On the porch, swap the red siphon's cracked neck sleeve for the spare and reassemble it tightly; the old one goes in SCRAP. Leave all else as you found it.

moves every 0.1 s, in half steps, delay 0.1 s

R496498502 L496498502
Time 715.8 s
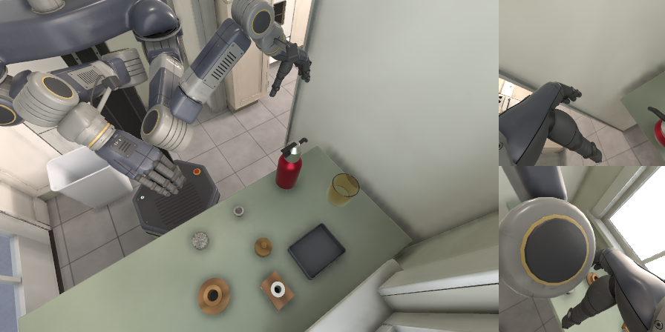C558 R450615318506600504592496461096t515488623i521606624m504606625r487607622l472604602e417597391 L532607384501600499415501447096t515512623i521394624m504394625r487393622l472396602e455601339

hold
Li501500500r500511501l500502501
R498500500 Li502500500m501500500r500542494l502524507
L498498500i502500500m502500500r502563467l506554496
Lr503549448l507560468
Ll505537455
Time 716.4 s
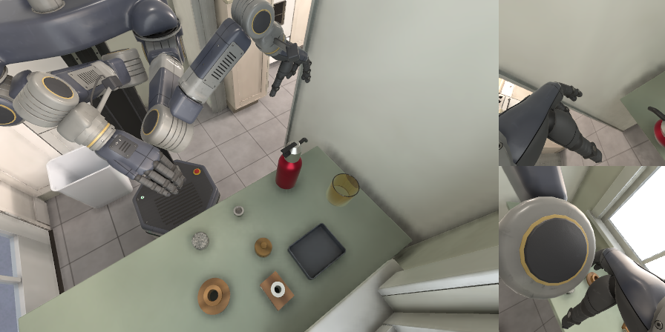C558 R450615318506600504592496461096t515488623i521606624m504606625r487607622l472604602e417598391 L532607384501600499415501447096t515512623i523395624m505394625r489451601l476439605e455601339

Ll501510466
R496498502 Ll500500486
Rt500501500i500499500m500499500r500499500 Lt500499500i500502501m500501500r500500495l500499494
R494498497503504494500t500505501i500498501r500496500l500497501 L494498503t500491501i500512501m500509500
R491498493507512489500t500523504i500487503m500491500 L491498505t500489501i500514501m500512500
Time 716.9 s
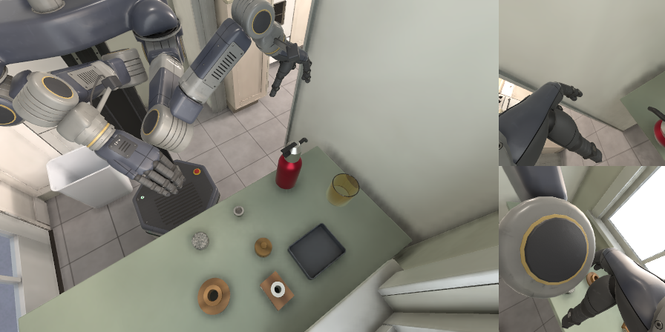C558 R449615318507600505592495460096t515490624i521604625m504606625r487605622l472603603e417597391 L531607384501600499415501447096t515509624i523399626m506397625r490460567l479461560e455601338

R487498488510518483500t500501501i500498501m500497500 L487498507t500486501i501511500m500512500
R488498486511520479500m500499500 L483498508t500488500i501503500m500512500
R486498484511522477500 L480498512t500487501i500505500m500506500r500499499l500500499
R486498486513522477500 L480498514t500497500i500503500r500499500l501500500
R486500486513522477500e500504496 L480498512i500503500m501502500e496502500
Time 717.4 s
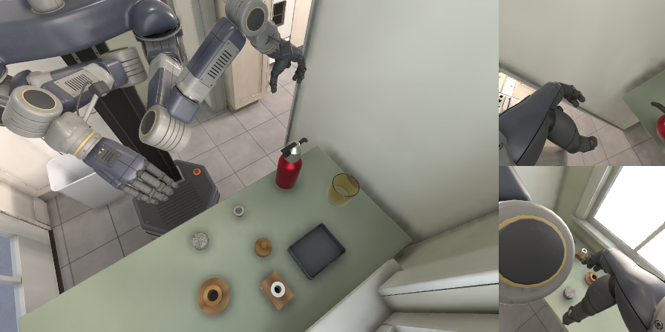C558 R447615314525596511582485444095t515492624i521602625m504602625r488603622l472601603e417597391 L528607386501600499415501447064t515491625i524412626m506412625r490460566l478461559e454601338

R488500486513522477500 L481500510t501486499i500505500m500508499r500500499l500500499e492502499
R486500486513522479500e500510498 L485498508t500501500i500499500m500501500r500501500l500499500e494498499
R486498486513522479500e500512496 L487498507i500500499m500499500l500499500
R488500486511520479500 Li500499500r500500501l500500501
R489500491510518481500
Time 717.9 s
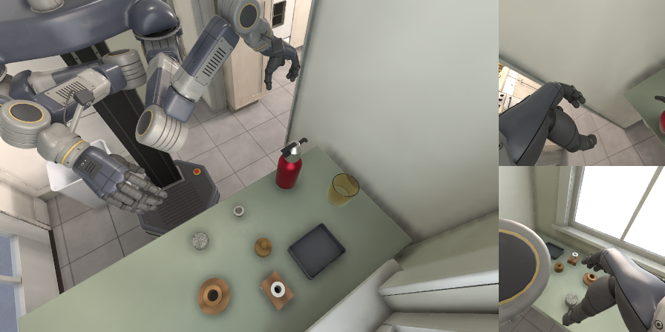C558 R445614310547587515564477427096t515491624i521602625m504602625r488603622l472601603e417598391 L525607388501600499415501447062t515491625i524414625m506414625r490460566l479460559e452601338

R491500495508512487500
hold
R498498500500502500500
hold
L496498502
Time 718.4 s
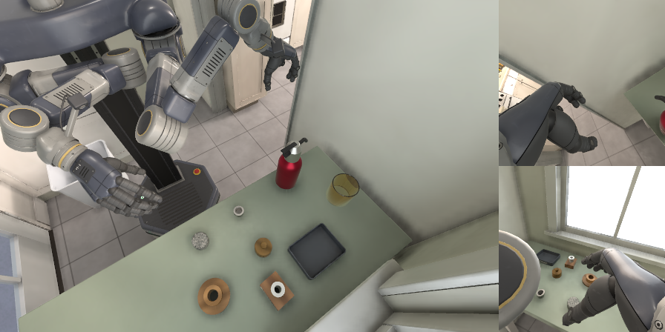C558 R445614309555582515556476421096t515491624i521602625m504602625r488603622l472601603e417598393 L525607388501600499415501447064t515493625i524414626m506414625r490460566l479461560e452601338

hold
R496500502
R494498501 L494496503
hold
R496498502
hold
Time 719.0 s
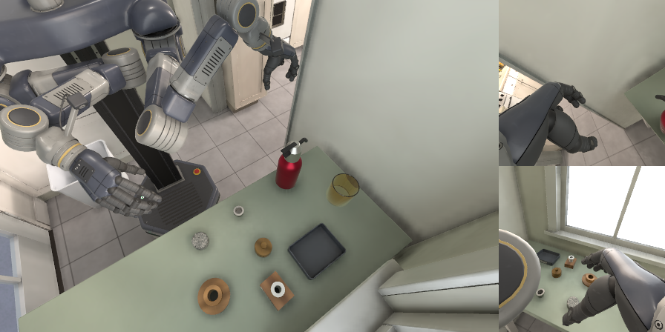C558 R444614309555582514557476421096t515491624i521602625m504602625r488603622l472601603e417598393 L524607388501600499415501447064t515493625i524414626m506414625r490460566l479461560e452601338

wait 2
Re504538482
Re506584468
Re501602456
R498498500e496598449
Re490592446
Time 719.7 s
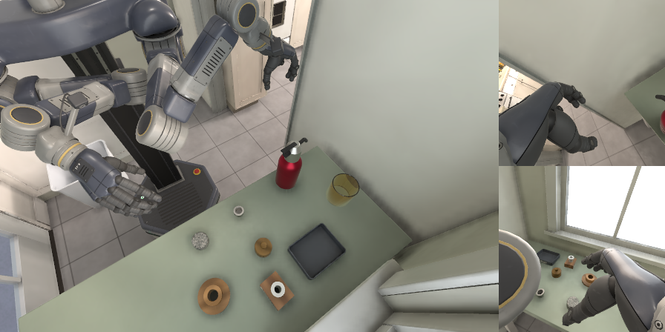C558 R444614309555583514557476421096t515491624i521602625m504602625r488603622l472601603e417613387 L524607389501600499415501447064t515493625i524414626m506414625r490460566l479461560e452601338

Re485584442
Re479578437
Re476570435
Re471562436
Re467556436
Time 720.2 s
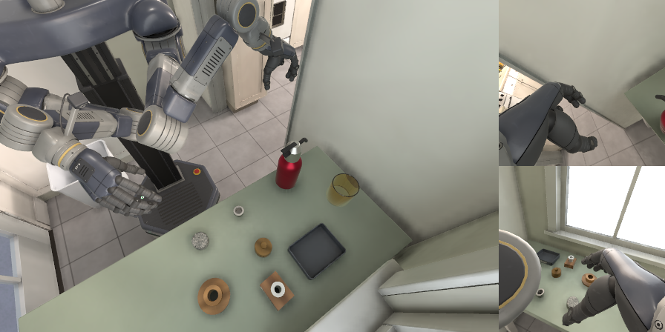C558 R445614309555583514557476421096t515491624i521602625m504602625r487603622l472601603e412636371 L524607389501600499415501447064t515493625i524414626m506414625r490460566l479461560e452601338

Re466550433
Re465544435
Re463536435
Re461532437
Re461526439
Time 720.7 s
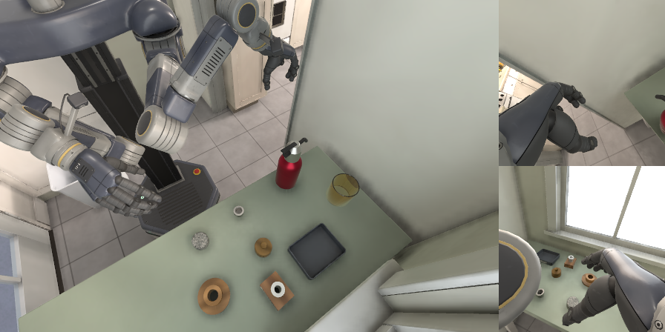C558 R444614309554583514557476421096t515491624i521602625m504602625r487603622l472601603e403649353 L524607388501600499415501447064t515493625i524414626m506414625r490460566l479461560e452601338

Re461522441
Re462516447
hold
hold
R498498502
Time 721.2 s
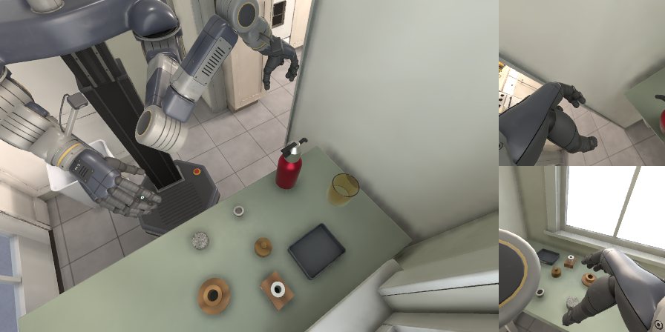C558 R444614309555583515557476421096t515491624i521602625m504602625r487603622l472601603e393653340 L524607388501600499415501447064t515493625i524414626m506414625r490460566l479461560e452601338

hold
hold
B500500503
B500501512
B499503526
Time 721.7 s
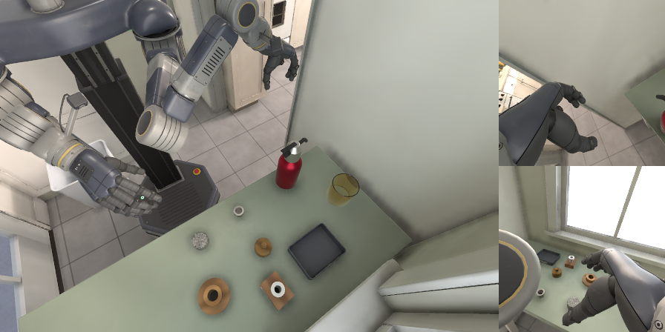C558 R445614310555582515557476422096t515491624i521602625m504602625r487603622l472601603e394653340 L524607389501600499416501446064t515493625i524414626m506414625r490460566l479461560e452601338

B498504540
B497505551
B497506560
B497507567
B497507572
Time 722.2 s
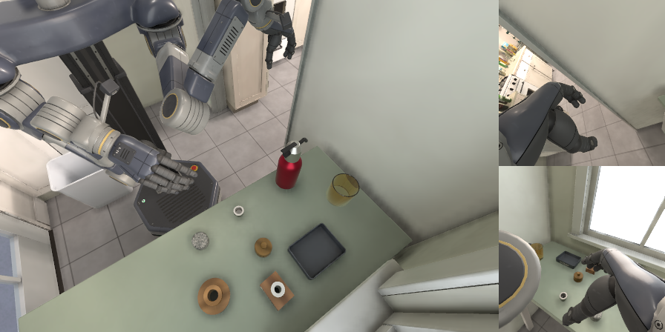C558 R463614325551582525571476433096t515491624i521602625m504602625r487603622l472601603e405653344 L526607418502600499427501432064t515493625i524414626m506414625r490460566l479461560e463601352

B497507573
B497507570
L496498500 B497507564
B497506556
B497504546
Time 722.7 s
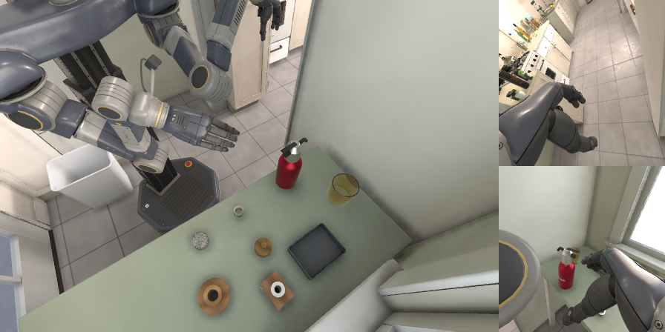C558 R483614352543582537586476454096t515491624i521602625m504602625r487603622l472601603e423653355 L520607458502600500447500415064t515493625i524414626m506414625r490460566l479461560e476601378

B498503534
B499502521
hold
hold
hold
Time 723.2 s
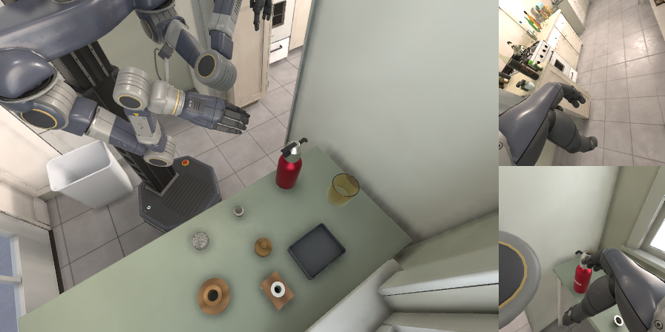C558 R488614362539582541589476462096t515491624i521602625m504602625r487603622l472601603e428653361 L515607471502600500455501411064t515493625i524414626m506414625r490460566l479461560e479601390

hold
hold
R503504488504504498500 L501500478500510500500
R513510473509508495500 L506504452500520500500
R519516458511512493500 L508504430500528500500
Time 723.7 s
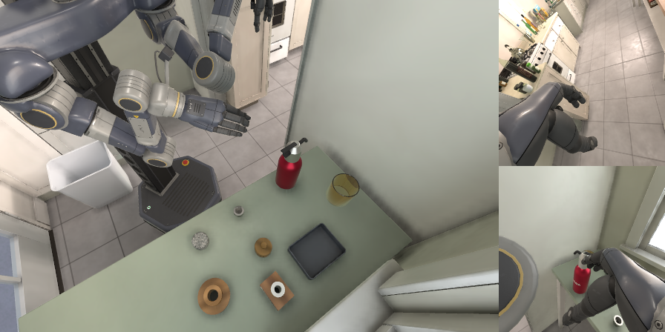C558 R489615360541581542588476460096t515491624i521602625m504602625r487603622l472601603e428654361 L515607467501600500451500413064t515493625i524414626m506414625r490460566l479461560e478601389

R524522450515516492500 L510504419500534500500
R526528453517518490500 L512504415500538500500
R523530462518518488500 L512506417500536500500e443510469
R520530468517518490500 L512506419500536500500
R519532472517518490500 L512506419500536500500
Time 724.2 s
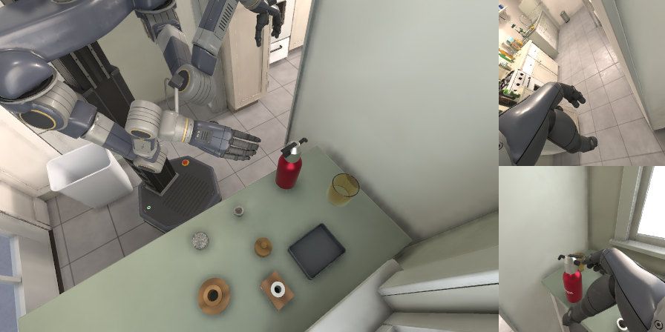C558 R496622348554570546579476443096t515491624i521602625m504602625r487603622l472601603e419660360 L519609445501600500425501433064t515493625i524414626m506414625r490460566l479461560e464605381

R519536476517520490500 L512506417500536500500
R516536480517520490500 L512506417498536500500
R514538486515518490500 L512506419498536500500
R514538488515518490500 L512508419500536500500e463502490
R513540491517518490500 L512508417500536500500
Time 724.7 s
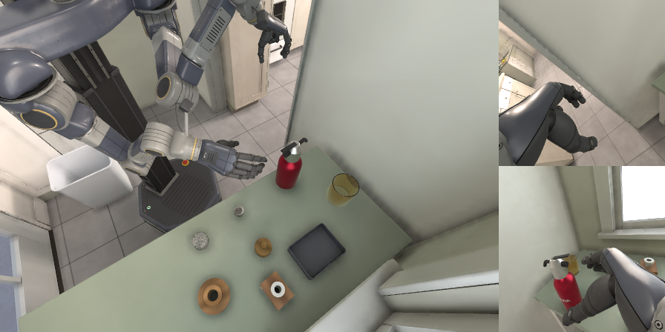C558 R502632342568557546566480427096t515491624i521602625m504602625r487603622l472601603e405667361 L523611422501600500407501463064t515493625i524414626m506414625r490460566l479461560e452607376

R513542493517520490500 L512506417498536500500
R511542495517520490500 L512506419498536500500
R512542497517518490500 L514506419500536500500
R512540499517518490500 L514506419500536498500
R510542499517518490500 L512506419500536498500e484492496
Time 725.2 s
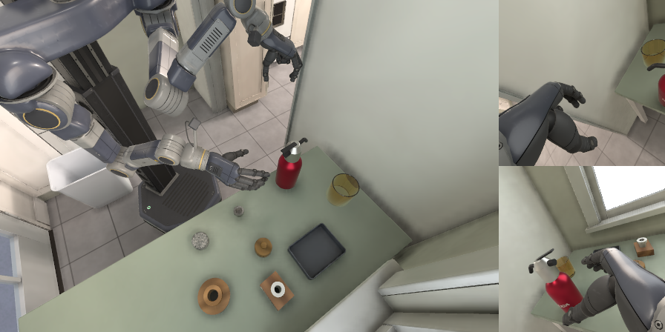C558 R507643340580543541550489414096t515491624i521602625m504602625r487603622l472601603e391670361 L526613398500600500400500497064t515493625i524414626m506414625r490460566l479461560e445608375

R510542497517518490500 L512506419498536500500
R512540499517518490500 L512506419498536500500
R510534501515516492500 L512506419500536500500
R508528501511512493500 L514506419500536500500
R504516500507506495500 L514506419498536500500
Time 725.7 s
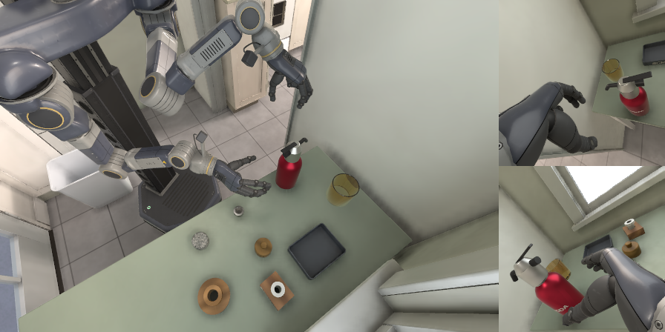C558 R510653339590530533535498406096t515491624i521602625m504602625r487603622l472601603e384671360 L530615375500600500405500532064t515493625i524414626m506414625r490460566l479461560e443606374

L512506419498536500500e510482499
L512506419498536500500
L511504423498534500500
L510504435500528500500
L508502451500522498500
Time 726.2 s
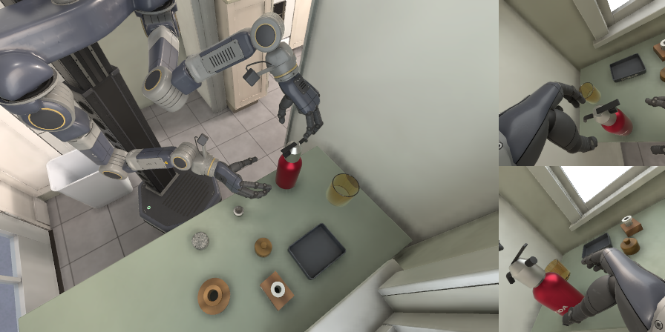C558 R511654339591528532534500406096t515491624i521602625m504602625r487603622l472601603e384671360 L534617353499600500421499561064t515493625i524414626m506414625r490460566l479461560e447602374

L503500474498512498500
L499500494498504500500
hold
hold
hold
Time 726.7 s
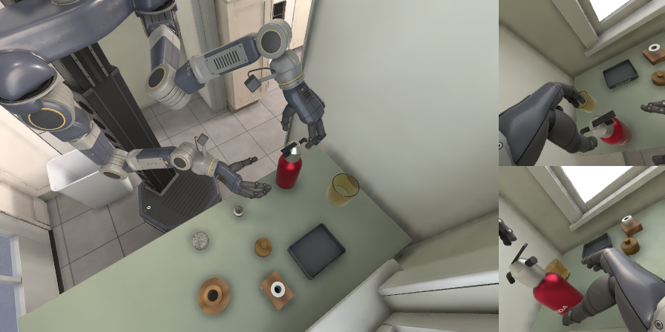C558 R511654339591528532534500406096t515491624i521602625m504602625r487603622l472601603e384671360 L535618347500600500426500567064t515493625i524414626m506414625r490460566l479461560e449601375

hold
R500500502500502500500 L502498504
L501500506
L502500504
hold
hold
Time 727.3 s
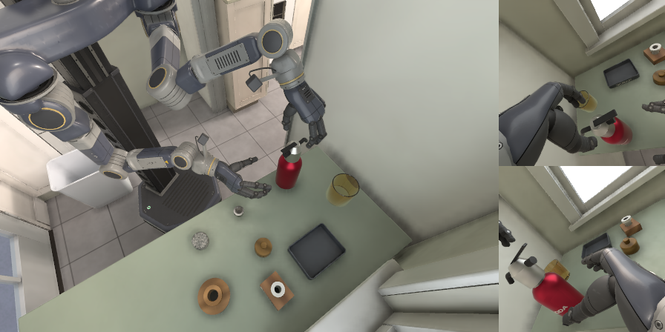C558 R511654339591528531533500406096t515491624i521602625m504602625r487603622l472601603e384671360 L535618348500600500426500567064t515493625i524414626m506414625r490460566l479461560e450601375

R519502510 L496520504
R542508521 L493544505
R567516530 L496556504e486530500
R579520534 L500554504e488530503
R571518531 L498544502e492526503
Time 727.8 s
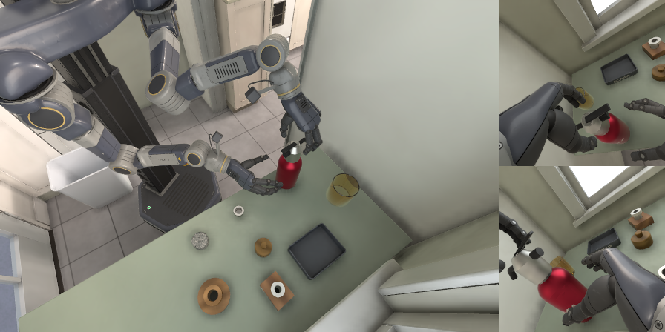C558 R522657344591528532533500406096t515491624i521602625m504602625r487603622l472601603e392670364 L535627348500600500426500567064t515493625i524414626m506414625r490460566l479461560e448606375

R554516522 L498530502e494516501
R537510514500500500500 L498514502
R525506509
R514504504
hold
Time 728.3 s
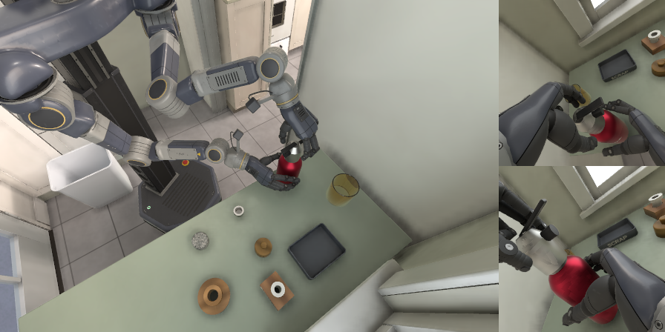C558 R534661348591528532533500406096t515491624i521602625m504602625r487603622l472601603e404666370 L535633348500600500426500567064t515493625i524414626m506414625r490460566l479461560e446609375

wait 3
R498498502
R496498502 L496498500
hold
R498498502
hold
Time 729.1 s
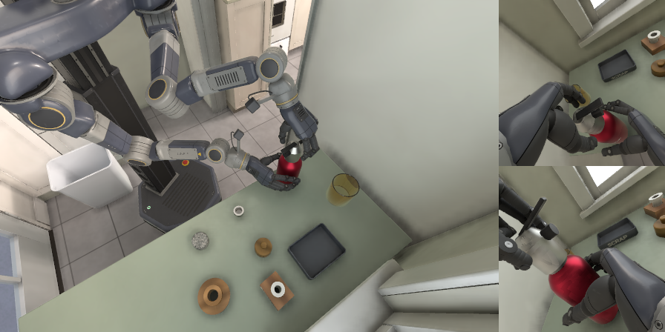C558 R534661348591528532533500406096t515491624i521602625m504602625r487603622l472601603e404666370 L534633348500600500426500567064t515493625i524414626m506414625r490460566l479461560e446609375

hold
Rt500505500i500498500m500496500r500496500l501483506 Lt500497500i500503500m500504500
Rt500506500i500497500m500495500r500495500l501480506 Lt500496500i500504500m500505500
Rt500505500i500496500m500495500r500495500 Lt500496500i500504500m500505500
Rt500505500i500496500m500495500r500495500l500492501 Lt500496500i500504500m500505500
Rt500506500i500496500m500495500r500495500l499500500 Lt500497500i500505500m500505500
